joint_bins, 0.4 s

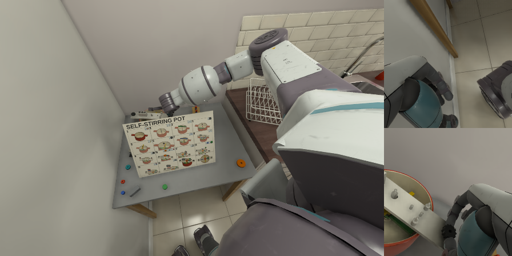R joints 96 49 -119 105 36 -68 111, 691 -298 890, 4 -2 -100, 84 -53 4, 8, tips 21 37 133, 31 76 135, 9 56 87. L joints -37 18 -9 114 2 -55 19, 79 221 561, -45 -1 -89, -89 0 45, 30, tips 21 -33 153, 30 -83 154, 6 -83 155. Torso joints 557. Base. Head -36 51. Camera 105 -45 1532, 51 -37 -78, -59 -81 0

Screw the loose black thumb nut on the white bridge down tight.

128 128 128 128 128 128 128 15 129 124 128 126 132 129 128 128 128 128 128 128 128 128 128 128 64 128 128 128 128 128 128 128 128 128 128 128 128 128 128 128
